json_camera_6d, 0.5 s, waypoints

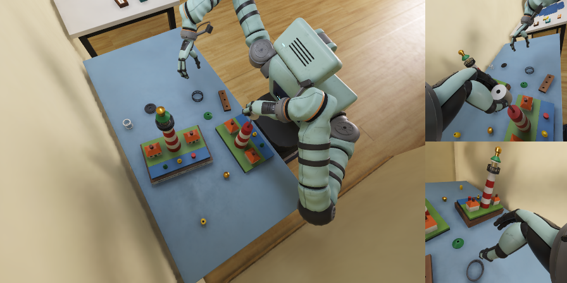R -84 -292 790, 28 62 73, -66 68 -32, 59, tips 13 3 105, 18 75 105, 4 75 105. L 140 -96 622, -3 7 100, 99 15 2, 26, tips 13 -21 104, 16 -60 105, 3 -58 105. Base. Camera 819, 5 -39 -92
{"right": {"position": [-0.084, -0.292, 0.790], "rotation": [0.694, 0.390, -0.605, -0.661, 0.678, -0.322], "gripper": 0.059, "thumb": [0.013, 0.003, 0.105], "index": [0.018, 0.075, 0.105], "middle": [0.004, 0.075, 0.105]}, "left": {"position": [0.140, -0.096, 0.622], "rotation": [0.150, -0.986, 0.071, 0.988, 0.151, 0.016], "gripper": 0.026, "thumb": [0.013, -0.021, 0.104], "index": [0.016, -0.060, 0.105], "middle": [0.003, -0.058, 0.105]}, "base": [0.000, 0.000, 0.000]}

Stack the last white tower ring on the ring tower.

{"right": {"position": [-0.084, -0.292, 0.791], "rotation": [0.694, 0.390, -0.605, -0.661, 0.678, -0.321], "gripper": 0.059, "thumb": [0.013, 0.003, 0.105], "index": [0.017, 0.075, 0.105], "middle": [0.004, 0.075, 0.105]}, "left": {"position": [0.139, -0.091, 0.633], "rotation": [0.313, -0.948, 0.065, 0.949, 0.310, -0.056], "gripper": 0.011, "thumb": [0.017, -0.048, 0.094], "index": [0.017, -0.040, 0.099], "middle": [0.004, -0.050, 0.102]}, "base": [0.000, 0.000, -0.001]}
